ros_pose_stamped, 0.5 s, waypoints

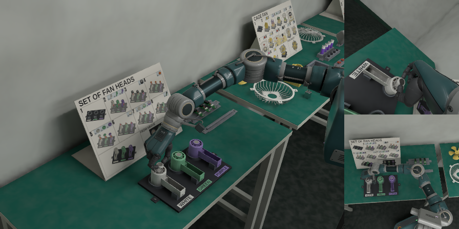R 599 202 86, 0 0 -100, 34 94 0, 10, tips 17 29 107, 18 64 108, 6 44 65, -10 42 58, -22 42 52. Base. Camera 242 1186 1035, 26 -78 -57, -93 -36 7
pose: {position: {x: 0.5991, y: 0.2020, z: 0.0858}, orientation: {x: 0.171, y: 0.985, z: 0.000, w: 0.002}}
gripper: {position: 0.0101}
thumb: {thumb_x: 0.0175, thumb_y: 0.0290, thumb_z: 0.1067}
index: {index_x: 0.0177, index_y: 0.0637, index_z: 0.1080}
middle: {middle_x: 0.0064, middle_y: 0.0444, middle_z: 0.0647}
ring: {ring_x: -0.0103, ring_y: 0.0421, ring_z: 0.0576}
little: {little_x: -0.0217, little_y: 0.0416, little_z: 0.0520}
base: {forward: 0.0000, left: 0.0000, turn_left: 0.000}

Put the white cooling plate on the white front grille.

pose: {position: {x: 0.6024, y: 0.1990, z: 0.0698}, orientation: {x: 0.170, y: 0.985, z: 0.002, w: 0.030}}
gripper: {position: 0.0000}
thumb: {thumb_x: 0.0174, thumb_y: 0.0315, thumb_z: 0.1051}
index: {index_x: 0.0180, index_y: 0.0598, index_z: 0.1065}
middle: {middle_x: 0.0064, middle_y: 0.0445, middle_z: 0.0646}
ring: {ring_x: -0.0095, ring_y: 0.0415, ring_z: 0.0582}
little: {little_x: -0.0213, little_y: 0.0416, little_z: 0.0519}
base: {forward: 0.0001, left: 0.0002, turn_left: 0.000}
